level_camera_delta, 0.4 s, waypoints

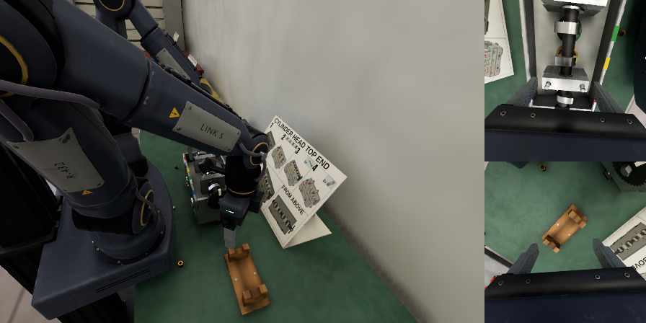R 15 423 336, 0 100 0, 37 0 93, 93. L -118 467 697, 0 100 0, -94 0 -34, 93. Base. Camera 629, 3 58 82, 100 -5 0

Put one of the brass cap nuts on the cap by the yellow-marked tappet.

R500500500 L500446501500525500500 B500500500
